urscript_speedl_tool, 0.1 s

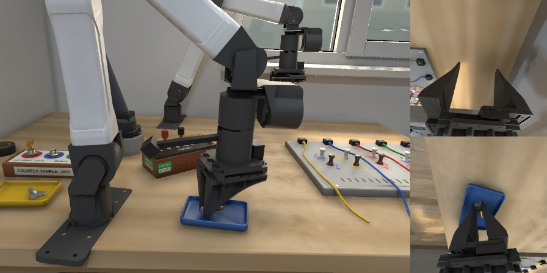R 10 273 427, -1 100 4, -36 -4 93, 15. L 230 179 968, 4 100 -4, 14 4 99, 75. Camera 1071, 1 32 95, 100 -4 0

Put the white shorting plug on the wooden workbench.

speedl(in_tool([0.006, 0.001, -0.009, -0.01, 0.06, 0.01]), a=5) # right
rq_move(239) # right
speedl(in_tool([0.000, 0.000, 0.000, 0.00, 0.00, 0.00]), a=5) # left
rq_move(0) # left
